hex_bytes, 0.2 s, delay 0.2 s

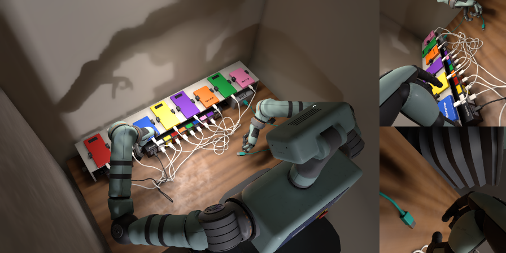R 264 1201 678, -47 88 6, -13 0 -99, 12, tips 14 22 91, 14 56 91, 6 37 62. L -134 1032 588, -7 100 5, -66 0 -76, 51, tips 13 4 104, 13 -82 105, 5 -37 62. Base. Camera 2074, 2 84 54, 100 -2 0

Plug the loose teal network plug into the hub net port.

8BB8208E7826816826D5980080080080181C8018008008008008008008008008005DA800800800800800800800800800800800800
